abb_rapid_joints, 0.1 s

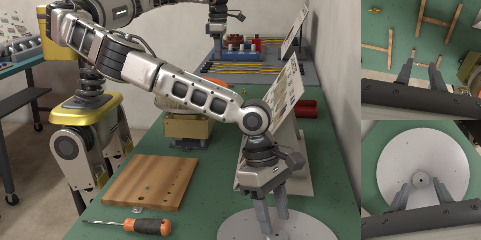R joints 79 44 -105 41 -86 56 -151, 589 -480 60, 23 -13 -97, -49 -87 0, 52. L joints 106 78 -105 121 -86 89 -136, 355 325 212, 0 0 -100, 2 -100 0, 34. Torso joints 471. Base. Camera 586 -1163 529, -24 90 -36, 97 24 -4
T_ROB_R: MoveAbsJ [79.4,44.0,-105.0,41.2,-85.6,56.2,-151.1], vmax, fine, tool0;
T_ROB_R: g_MoveTo 52.0;
T_ROB_L: MoveAbsJ [106.4,77.5,-104.8,121.4,-86.5,89.1,-135.7], vmax, fine, tool0;
T_ROB_L: g_MoveTo 34.4;
Set_torso [471.4];
Set_base [0.0,0.0,0.0];

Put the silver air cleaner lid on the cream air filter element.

T_ROB_R: MoveAbsJ [78.4,43.0,-104.6,39.3,-85.1,55.7,-152.2], vmax, fine, tool0;
T_ROB_L: MoveAbsJ [106.4,77.4,-104.8,121.4,-86.5,89.1,-135.6], vmax, fine, tool0;
Set_base [-0.1,0.0,0.0];
